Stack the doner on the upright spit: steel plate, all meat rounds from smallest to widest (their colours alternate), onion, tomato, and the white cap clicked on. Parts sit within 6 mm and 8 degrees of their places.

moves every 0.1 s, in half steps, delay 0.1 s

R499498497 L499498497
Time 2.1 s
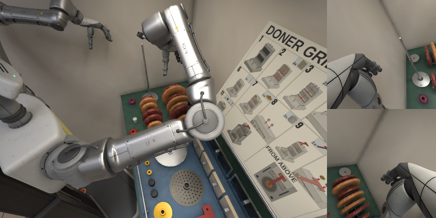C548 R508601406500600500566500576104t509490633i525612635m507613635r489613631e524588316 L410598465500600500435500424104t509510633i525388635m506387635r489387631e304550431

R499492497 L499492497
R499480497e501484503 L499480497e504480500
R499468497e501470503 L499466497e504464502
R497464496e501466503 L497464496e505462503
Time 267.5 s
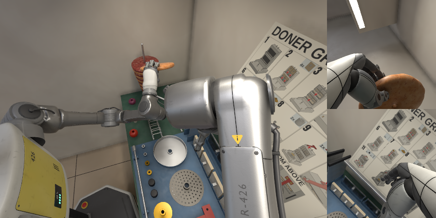C548 R532595309500600500589500546104t509490633i525612635m507613635r489613631e514581218 L488610419512524596507597475013t516464633i526435635m506435635r489435631e416671389

L472436517539500512500t500464484e457466570
L468438533539500512500t500465484e443464574
L464446549540498511500t500465484e430462578
L458458568538498510500t500465484e414458576
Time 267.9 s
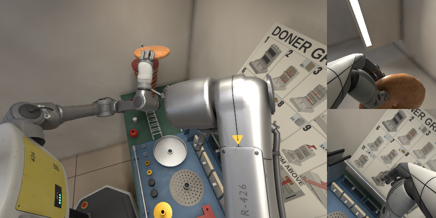C548 R532595309500600500589500546104t509490633i525612635m507613635r489613631e514581218 L482596424510498599498600503013t516464633i526435635m506435635r489435631e407665403

L454472587531500510500t500465484m500512494e401458571
L455488598524500506500t500465484e404460559
L456504601518500505500t500465484e414466544
L463514592511500504500t500465484i495521491e431472530
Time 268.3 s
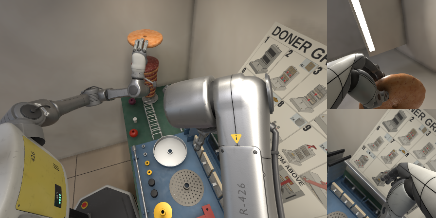C548 R532595309500600500589500546104t509490633i525612635m507613635r489613631e514581218 L473592444511479597492597522013t516464633i526435635m507435635r489435631e388657418

L470516575t500465484e451480519
L480510548t500465484i496521490r500508497e475488509
L490502518t500466485i498523489e494494503
Lt500466485i499524489
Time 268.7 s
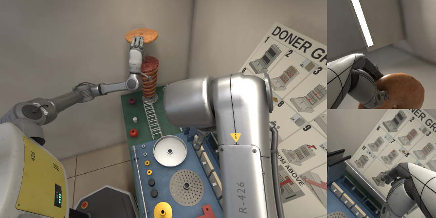C548 R532594309500600500589500546104t509490633i525612635m507613635r489613631e514581218 L468595458511476596490596525013t516463633i523434636m507435635r489436631e375652423

Lt499466485
L498494495504500500500t499466485
Lt499466485i496522490
Lt499465485i495520491r500509496
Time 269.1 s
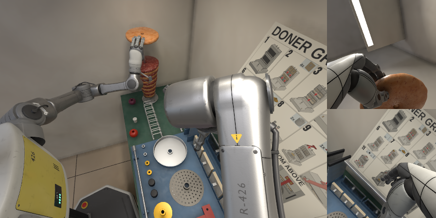C548 R532595309500600500589500546104t509490633i525612635m507613635r489613631e514581218 L468595458511476596490596525013t516464633i527435635m508435635r489435632e375652423

Lt500465485
Lt500465485
L498494495t500465485i495521491
L499494493505500498500t500465485
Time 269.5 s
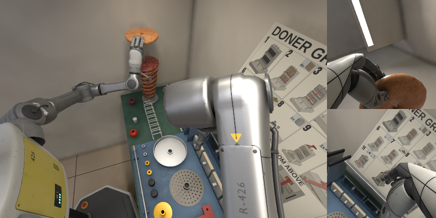C548 R532595309500600500589500546104t509490633i525612635m507613635r489613631e514581218 L468596458511476596490596525013t516464633i527435635m508435635r489435631e375652423

Lt500465484i495521490
L499494497t500466485i496522490
Lt500466485
Lt499466485i498524489r500507497
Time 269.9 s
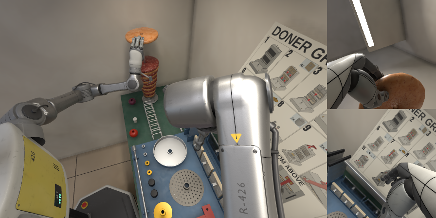C548 R532595309500600500589500546104t509490633i525612635m507613635r489613631e514581218 L468595458511475596491596526013t516464633i524434635m507435635r489436631e375652423

L495502497496500498500t499466485i497523490
L490510497493500496500t499466485i496522490
L489514499491500495500t499466485
L489514499490498492500t500465485i494520491
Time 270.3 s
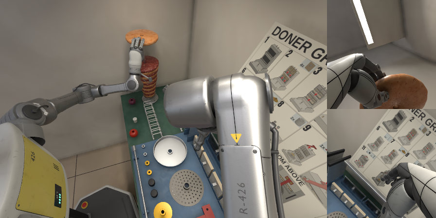C548 R532595309500600500589500546104t509490633i525612635m507613635r489613631e514581218 L467598458511479597492597522013t516464633i527435635m508435635r489435631e375654422

L492518498t499466485i496522490
L497520496t499466485m498512494
L497520496t499466485
L497524496t499466485i499524489
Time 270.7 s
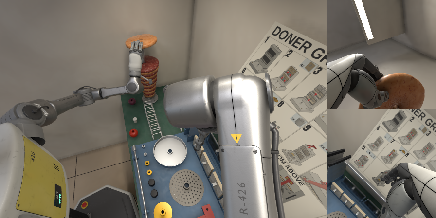C548 R532595309500600500589500546104t509490633i525612635m507613635r489613631e514581218 L466603458509483598495598517013t516464633i522434635m506436635r489437631e375657420

L497536496t499466485r500505498
L499552497502500501500t499466485
L499562497t499464484i494518492e495518488
L498562499t499463484i492516492r500508497e497518489
